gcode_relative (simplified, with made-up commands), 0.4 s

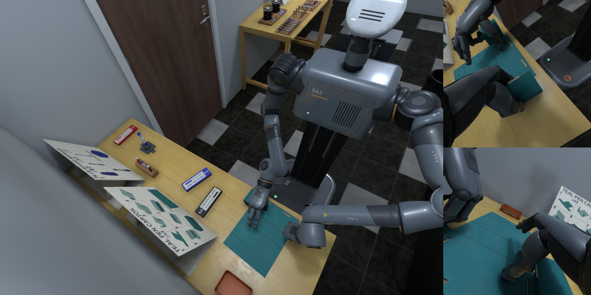R 493 -75 38, 37 19 -91, 93 -5 37, 96, tips 17 -9 121, 29 105 124, 6 107 125, -13 40 67. L 476 105 38, -11 39 -91, 8 92 38, 16, tips 16 -29 124, 25 -63 125, 6 -60 123, -13 -40 67. Base. Camera 791 51 1021, -43 -40 -81, -57 82 -10

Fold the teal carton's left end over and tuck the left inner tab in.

T1 G91 G1 X0.0 Y-0.4 Z0.0
T2 G91 G1 X0.5 Y10.4 Z24.7 A-6.7 B-0.2 C0.9 S44.4
T2 M100 (thumb) 0.2 17.8 -0.1
T2 M100 (index) 1.2 -14.9 0.7
T2 M100 (middle) 0.0 -22.9 -0.7
